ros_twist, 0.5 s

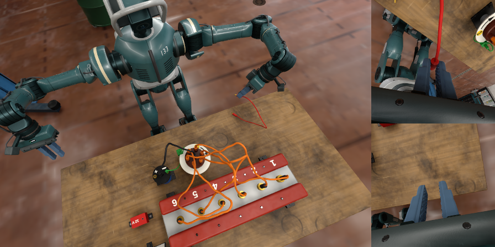R 389 -470 1100, 38 0 -92, 0 -100 -1, 20. L 397 309 1061, -13 -51 -85, 55 -75 36, 10. Base. Camera 742 -35 1711, -42 9 -90, 35 93 -7

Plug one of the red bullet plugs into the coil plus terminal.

right_twist: {linear: {x: 0.000, y: 0.000, z: 0.000}, angular: {x: 0.00, y: 0.00, z: 0.00}}
right_gripper: {position: 0.020}
left_twist: {linear: {x: -0.038, y: -0.071, z: 0.217}, angular: {x: -0.04, y: -0.49, z: -0.50}}
left_gripper: {position: 0.000}
cmd_vel: {linear: {x: 0.000, y: 0.000}, angular: {z: 0.000}}
